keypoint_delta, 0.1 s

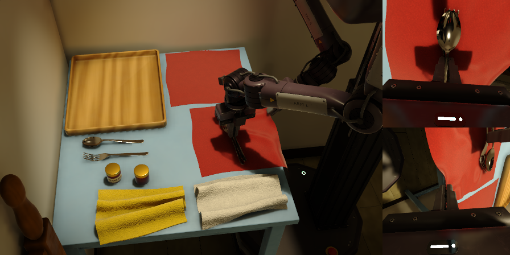R 263 1017 963, -64 77 -8, -76 -64 -9, 2. L 129 1008 863, 0 100 0, 95 0 30, 6. Base. Camera 1039, 0 75 66, 100 0 0

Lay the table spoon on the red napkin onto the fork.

R500500500503503500497497499 L500506499 B500500500
